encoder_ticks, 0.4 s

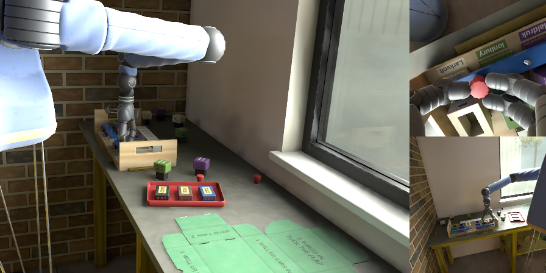R joints 84 9 -102 101 -78 -8 143, 631 130 932, 0 1 -100, 78 63 0, 16, tips 0 -20 158, 15 19 160, -15 18 159. Torso joints 844. Base. Camera -478 -1319 1518, 71 65 -28, 69 -72 6
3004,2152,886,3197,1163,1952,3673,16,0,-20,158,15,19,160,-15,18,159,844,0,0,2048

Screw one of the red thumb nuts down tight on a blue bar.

2993,2151,900,3192,1145,1946,3814,2,0,-12,154,15,10,156,-15,11,156,844,0,0,2048
